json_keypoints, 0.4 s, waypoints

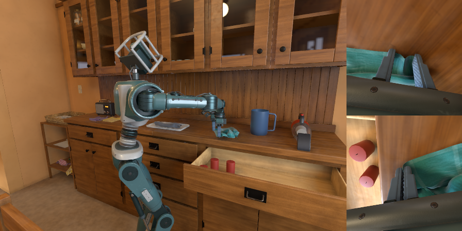R 556 -54 209, 0 0 -100, 51 86 0, 2. L 622 130 198, 1 -1 -100, 43 90 0, 32. Base. Camera -118 -1133 599, 30 93 -20, 95 -31 -3
{"right": {"points": [556.4, -54.3, 329.2, 550.3, -63.7, 209.2, 561.6, -44.6, 209.2]}, "left": {"points": [620.1, 130.9, 318.2, 632.8, 153.6, 198.2, 610.3, 106.8, 198.2]}, "base": [0.0, 0.0, 0.000]}

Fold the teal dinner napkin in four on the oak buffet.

{"right": {"points": [556.9, -54.6, 329.0, 550.3, -64.5, 209.1, 562.6, -44.4, 209.0]}, "left": {"points": [618.7, 126.2, 315.2, 628.0, 144.7, 195.2, 610.0, 107.3, 195.2]}}
